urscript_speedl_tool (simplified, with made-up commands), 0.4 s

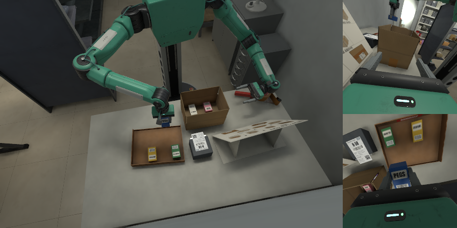R -92 825 449, 0 100 -4, -100 0 -6, 45. L 395 918 673, -97 8 -22, -23 -6 97, 100. Base. Camera 1066, -6 86 51, 100 7 0

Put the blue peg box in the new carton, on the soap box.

right: speedl(in_tool([-0.146, -0.224, -0.075, 0.00, 0.00, -0.14]), a=5)
right: rq_move(161)
left: speedl(in_tool([0.000, 0.000, 0.000, 0.00, 0.00, 0.00]), a=5)
left: rq_move(23)
set_base([0.000, 0.000, 0.000])
